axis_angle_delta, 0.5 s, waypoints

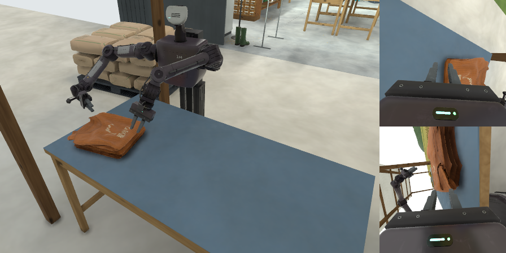R 441 -464 91, 35 90 -24, -9 -22 -97, 30. L 674 62 230, 33 -33 -88, 7 -93 37, 25. Base. Camera 1504 756 962, -74 -36 -57, -43 90 -1

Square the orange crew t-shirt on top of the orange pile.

right position: 3.2 8.4 -0.1; rotation: 0.46 -0.20 0.87 4.1
left position: 0.0 0.0 0.0
base: 0.0 0.0 0.0
